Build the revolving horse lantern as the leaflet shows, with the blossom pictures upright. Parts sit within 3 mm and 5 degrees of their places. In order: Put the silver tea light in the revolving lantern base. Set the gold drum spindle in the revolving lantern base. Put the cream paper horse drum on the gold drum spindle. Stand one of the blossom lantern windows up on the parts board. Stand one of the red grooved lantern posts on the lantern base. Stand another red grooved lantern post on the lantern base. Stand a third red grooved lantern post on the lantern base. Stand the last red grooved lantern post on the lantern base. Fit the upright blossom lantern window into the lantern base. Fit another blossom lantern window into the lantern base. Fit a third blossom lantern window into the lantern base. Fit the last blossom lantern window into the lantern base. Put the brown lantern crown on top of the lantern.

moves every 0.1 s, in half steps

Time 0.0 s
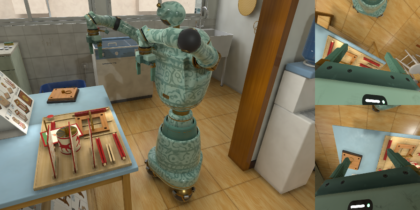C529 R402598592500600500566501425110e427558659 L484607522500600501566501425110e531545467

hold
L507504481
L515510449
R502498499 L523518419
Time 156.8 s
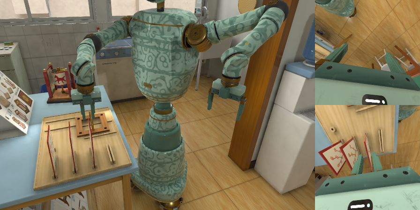C529 R429624445497600498593504538026e420562518 L567610433500600500577500436110e613520476

R501524502
R498534501
R498538501498500501500
R500534500
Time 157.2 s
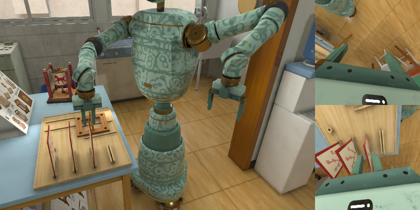C529 R429632445496600498593504537026e422566518 L567610433500600500577500436110e613520476

R498526501
hold
R501504502
hold
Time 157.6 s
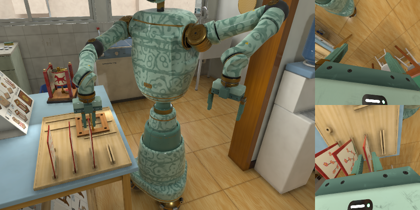C529 R429634445496600498593504537026e422568518 L567610433500600500577500436110e613520476

hold
R500498500500500500474
hold
hold
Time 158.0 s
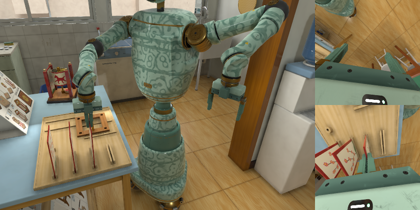C529 R429634445496600498593504537003e422568518 L567610433500600500577500436110e613520476

hold
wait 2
R502486499
R502472499
R501458502
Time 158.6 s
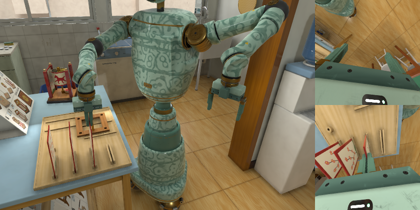C529 R429631445496600498593504538003e422566518 L567610433500600500577500436110e613520476

R499448503
R498428501
R500410500
R501398502
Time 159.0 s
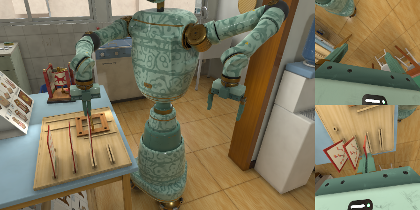C529 R429617445496600498593504538003e419558518 L567610433500600500577500436110e613520476

R501392502
R500390500
R500390500
R500390500
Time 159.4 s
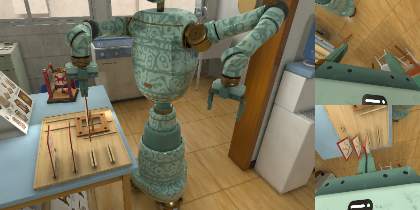C529 R429594445496600498593504538003e419544518 L567610433500600500577500436110e613520476

R503396501
R501434502
hold
R498500501
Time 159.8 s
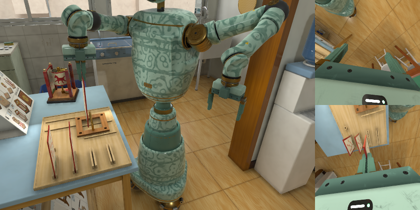C529 R429580445496600498593504538003e422535518 L567610433500600500577500436110e613520476

R500500500
hold
B500499494
B499498484
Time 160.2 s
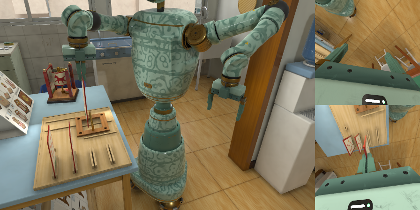C529 R429580446496600498593504537003e422535519 L566610433500600500577500436110e613520476

R496500501 B499496471
B499494460
B499493449
B498492440
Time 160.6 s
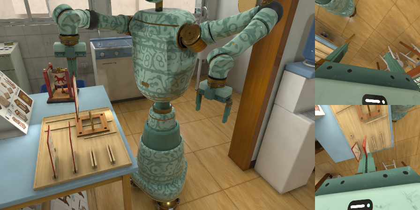C529 R415580457496600499596504527003e417535531 L551610430500600500569500428110e602520467

B497491432
B497490425
B497489421
B497489420
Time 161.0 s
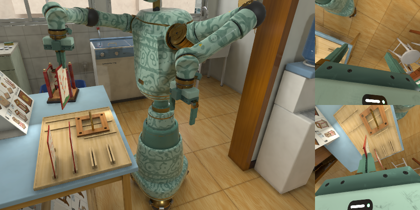C529 R394580484496600499600504506003e411535555 L521610428500600500552500415110e579520454

B497489420
B497489422
B497489426
B498491432
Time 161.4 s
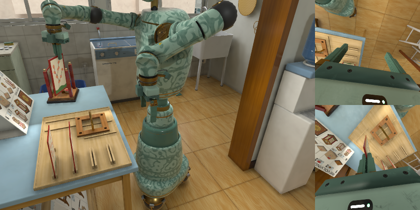C529 R378580516496600500598504483003e411535581 L489610433500600500532500405110e551520445

B498492440
B498493449
B499494460
B499496471
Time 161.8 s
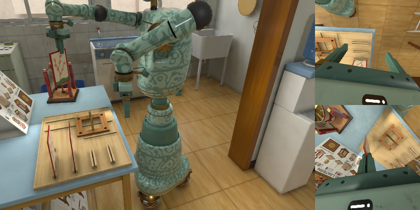C529 R371580539496600501595504468003e414535599 L468610441500600500517500401110e532520443

B499498483
hold
hold
hold
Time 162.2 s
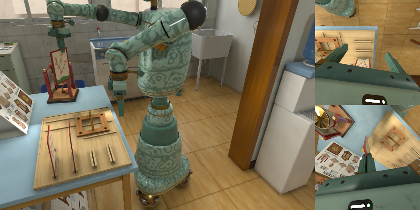C529 R371580544496600501594504466003e415535602 L465610442500600500514500401110e528520443

hold
hold
hold
hold
